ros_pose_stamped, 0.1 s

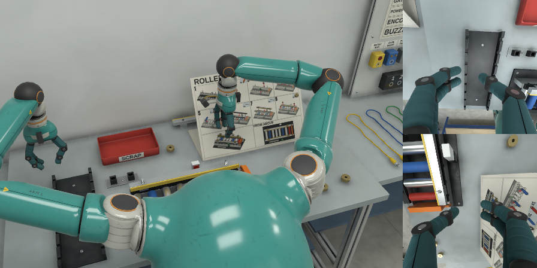R 439 -155 172, 1 0 -100, 100 0 1, 39, tips 0 -29 145, 12 28 146, -12 27 146. L 447 403 172, 0 0 -100, 0 -100 0, 31, tips 0 25 145, 12 -24 147, -12 -24 147. Base. Camera -565 254 1003, 75 -24 -62, -31 -95 0
right_pose: {position: {x: 0.4391, y: -0.1554, z: 0.1717}, orientation: {x: 0.705, y: 0.709, z: 0.004, w: 0.002}}
right_gripper: {position: 0.0390}
right_thumb: {thumb_x: 0.0000, thumb_y: -0.0287, thumb_z: 0.1453}
right_index: {index_x: 0.0115, index_y: 0.0275, index_z: 0.1463}
right_middle: {middle_x: -0.0115, middle_y: 0.0274, middle_z: 0.1464}
left_pose: {position: {x: 0.4474, y: 0.4031, z: 0.1719}, orientation: {x: 1.000, y: -0.001, z: 0.000, w: 0.001}}
left_gripper: {position: 0.0315}
left_thumb: {thumb_x: 0.0000, thumb_y: 0.0247, thumb_z: 0.1454}
left_index: {index_x: 0.0115, index_y: -0.0239, index_z: 0.1467}
left_middle: {middle_x: -0.0115, middle_y: -0.0238, middle_z: 0.1466}
base: {forward: 0.0000, left: 0.0000, turn_left: 0.000}

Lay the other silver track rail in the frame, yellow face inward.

right_pose: {position: {x: 0.4388, y: -0.1556, z: 0.1718}, orientation: {x: 0.705, y: 0.709, z: 0.004, w: 0.002}}
right_gripper: {position: 0.0393}
right_thumb: {thumb_x: 0.0000, thumb_y: -0.0286, thumb_z: 0.1452}
right_index: {index_x: 0.0115, index_y: 0.0273, index_z: 0.1462}
right_middle: {middle_x: -0.0115, middle_y: 0.0273, middle_z: 0.1463}
left_pose: {position: {x: 0.4530, y: 0.3909, z: 0.1699}, orientation: {x: 1.000, y: 0.000, z: 0.000, w: 0.001}}
left_gripper: {position: 0.0301}
left_thumb: {thumb_x: 0.0000, thumb_y: 0.0242, thumb_z: 0.1454}
left_index: {index_x: 0.0115, index_y: -0.0238, index_z: 0.1467}
left_middle: {middle_x: -0.0115, middle_y: -0.0234, middle_z: 0.1465}
